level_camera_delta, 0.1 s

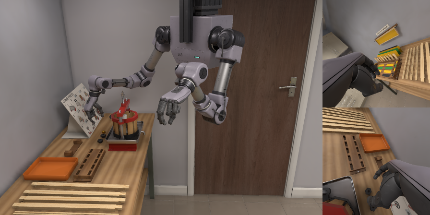R -406 637 1506, 33 93 13, -76 34 -56, 32, tips 15 14 124, 23 78 126, 5 44 74, -11 40 66, -27 37 59. L 8 405 916, -18 95 -24, 72 29 63, 22, tips 15 -28 124, 22 -66 126, 5 -65 125, -11 -40 66, -27 -37 60. Base. Camera 815, -1 36 93, 100 3 0

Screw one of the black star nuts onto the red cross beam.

R494520505495474500501t500500500i500500500m500500499r500500500l500500500 L500500500500500500499t500500500i500499500m500500500r500500500l500500500 B500500500
